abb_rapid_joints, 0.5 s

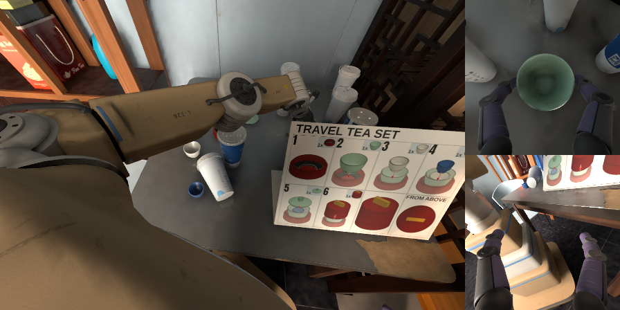R joints -19 55 -1 102 -64 37 120, 219 -241 778, 11 96 -27, 89 -22 -40, 126, tips 0 -74 146, 0 74 147. L joints 85 -6 -124 18 -32 10 -147, 705 152 807, 63 -12 -77, -19 -98 0, 91, tips 0 61 146, 0 -46 147. Torso joints 423. Base. Camera 88 45 1286, 49 39 -78, 62 -78 0
T_ROB_R: MoveAbsJ [-19.2,55.0,-0.8,101.8,-64.2,37.0,119.8], vmax, fine, tool0;
T_ROB_R: g_MoveTo 126.1;
T_ROB_R: Set_thumb [0.0,-74.4,146.1];
T_ROB_R: Set_index [0.0,73.7,146.7];
T_ROB_L: MoveAbsJ [85.1,-5.5,-124.2,18.2,-32.4,9.7,-146.6], vmax, fine, tool0;
T_ROB_L: g_MoveTo 90.7;
T_ROB_L: Set_thumb [0.0,61.5,146.3];
T_ROB_L: Set_index [0.0,-45.8,146.6];
Set_torso [423.2];
Set_base [0.0,0.0,0.0];

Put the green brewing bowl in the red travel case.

T_ROB_R: Set_index [0.0,73.6,146.8];
T_ROB_L: MoveAbsJ [85.1,-5.5,-124.2,18.3,-32.5,9.6,-146.6], vmax, fine, tool0;
T_ROB_L: g_MoveTo 75.6;
T_ROB_L: Set_thumb [0.0,50.8,146.2];
T_ROB_L: Set_index [0.0,-34.5,145.7];
